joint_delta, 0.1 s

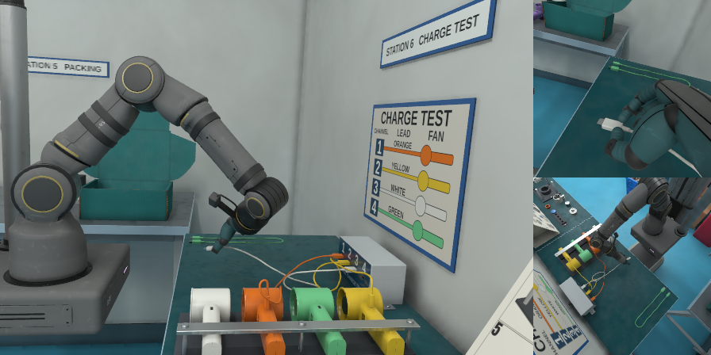R joints -10 33 -23 105 -129 -87 76, 371 70 70, -53 16 -83, 21 98 6, 2, tips 15 28 90, 16 49 92, 6 38 53. Torso joints 445. Base. Camera 345 -799 356, 15 98 -14, 99 -14 5

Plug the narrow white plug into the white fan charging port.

R546423473542486528348498t501508497i501492496m500500501 B500500500
